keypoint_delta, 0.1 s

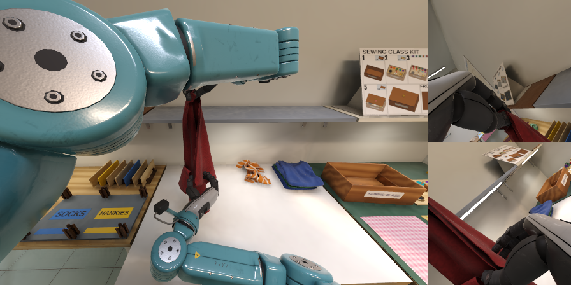R -49 319 365, -29 0 96, 96 0 29, 29, tips 16 23 124, 21 67 125, 4 67 125. L -61 65 404, -56 77 31, 67 64 -37, 0, tips 18 -44 125, 22 -53 126, 4 -44 124. Base. Head 0 28. Camera 1367, 0 46 89, 100 0 0

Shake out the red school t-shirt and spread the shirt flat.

R498500497507500503493500499t499504500i500495500m500495500 L500500500t501469484i497523489m501508495
